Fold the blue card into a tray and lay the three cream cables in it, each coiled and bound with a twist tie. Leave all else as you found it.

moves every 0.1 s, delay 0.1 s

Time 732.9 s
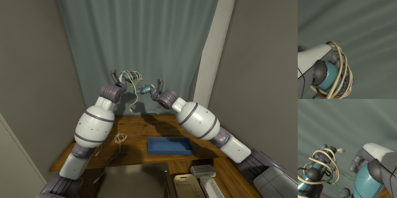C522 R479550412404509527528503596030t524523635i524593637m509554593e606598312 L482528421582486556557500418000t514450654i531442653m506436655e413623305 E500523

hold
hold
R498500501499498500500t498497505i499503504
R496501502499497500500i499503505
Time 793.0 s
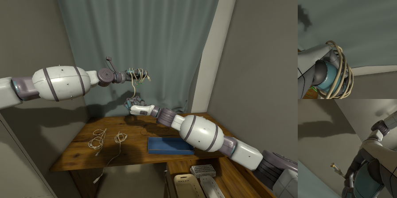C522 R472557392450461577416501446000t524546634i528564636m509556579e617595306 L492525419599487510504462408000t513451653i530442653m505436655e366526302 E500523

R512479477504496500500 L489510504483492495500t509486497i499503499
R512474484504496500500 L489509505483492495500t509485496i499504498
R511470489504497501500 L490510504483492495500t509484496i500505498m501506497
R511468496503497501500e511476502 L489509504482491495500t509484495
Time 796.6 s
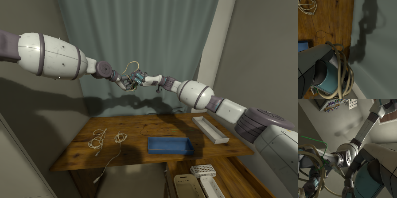C522 R477519403419449529461509408000t524546634i528564636m509556579e602559325 L475538427577492563509403476000t514450653i530442653m506436655e380485292 E500523

hold
hold
hold
hold
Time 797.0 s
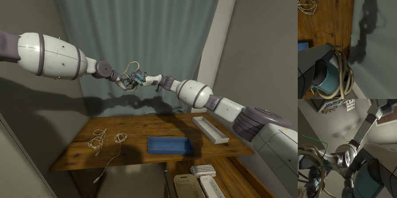C522 R476519403419449528463509408000t524546634i528564636m509556579e600558326 L475538427577492563509403476000t514450653i530442653m506436655e380485292 E500523

hold
R500502502502500501500
R501504503504500503500
R502506503504499504500
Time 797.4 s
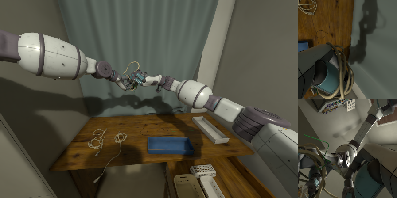C522 R477519404419448527462510408000t524546634i528564636m509556579e600558326 L475538427577492563509403476000t514450653i530442653m506436655e380485292 E500523

R502506503504499505500
R501506504505499505500
R501505503505500504500
R501503502
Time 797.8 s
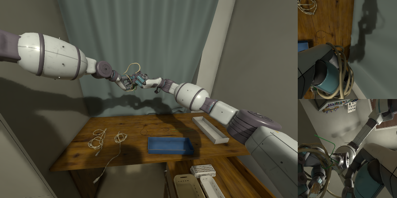C522 R477522405422441522463515408000t524546634i528564636m509556579e596562327 L475538427577492563509403476000t514450653i530442653m506436655e380485292 E500523

R500501500501500501500
hold
R500500500
hold
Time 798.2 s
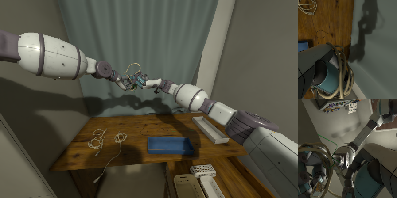C522 R478522405423439521463516409000t524546634i528564636m509556579e595563327 L475538427577492563509403476000t514450653i530442653m506436655e380485292 E500523

hold
R499502502
R498504503
R498505503
R498506503
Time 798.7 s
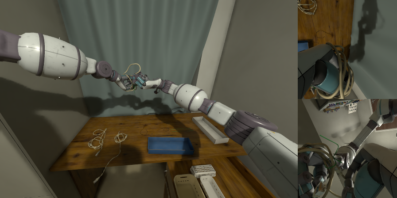C522 R477523406423439521463516409000t524546634i528564636m509556579e594564328 L475538427577492563509403476000t514450653i530442653m506436655e380485292 E500523

R499506503
R499506503
R500506502
R499506502
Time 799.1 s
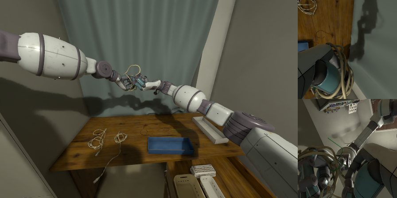C522 R477525407423439521463516409000t524546634i528564636m509556579e593565328 L475538427577492563509403476000t514450653i530442653m506436655e380485292 E500523

hold
hold
hold
hold
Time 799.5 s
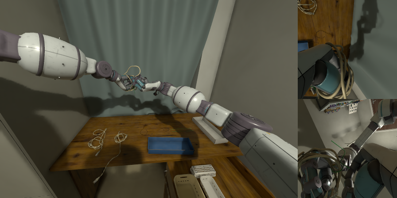C522 R477527408423439521463516409000t524546634i528564636m509556579e592566328 L475538427577492563509403476000t514450653i530442653m506436655e380485292 E500523

hold
R501500499
hold
hold
hold
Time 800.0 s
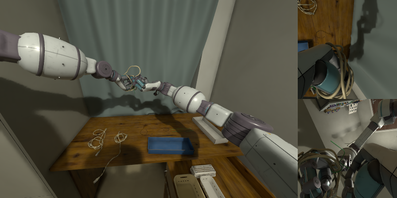C522 R477527407423439521463516409000t524546634i528564636m509556579e592566328 L475538427577492563509403476000t514450653i530442653m506436655e380485292 E500523

R500503500
R500505501
R500507501
R500507501
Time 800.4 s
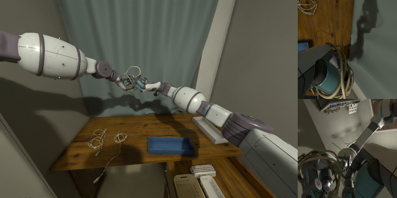C522 R477528408423439521463516409000t524546634i528564636m509556579e592566328 L475538427577492563509403476000t514450653i530442653m506436655e380485292 E500523

R500507501
R500507500
R500507500
R500507500
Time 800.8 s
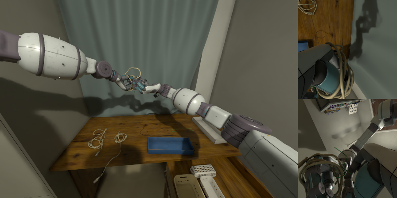C522 R477531408423439521463516409000t524546634i528564636m509556579e592568328 L475538427577492563509403476000t514450653i530442653m506436655e380485292 E500523

R500506501
R500506501
R500504500
hold
